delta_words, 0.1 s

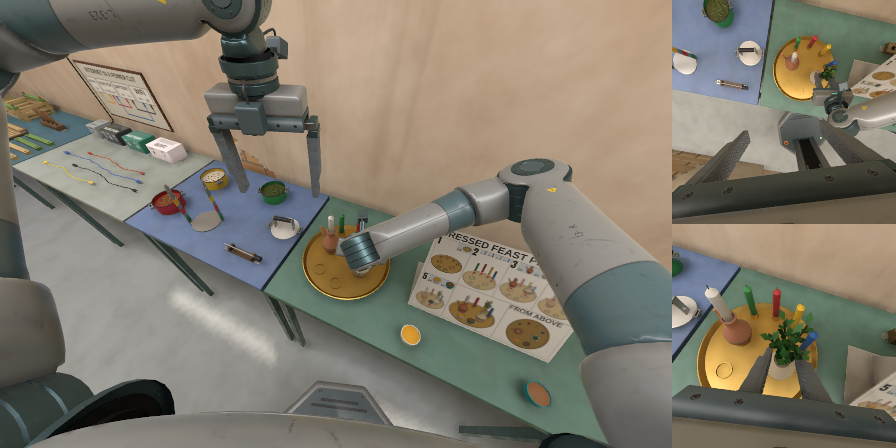R 88 603 416, 14 82 56, 97 0 -24, 42. L -107 269 333, 0 100 0, 100 0 -10, 128. Base. Camera 740, 0 75 66, 100 0 0

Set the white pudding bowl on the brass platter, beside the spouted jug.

R left 1 up 2 near 1 tipaway 0 L right 0 tipaway 0 B500500500
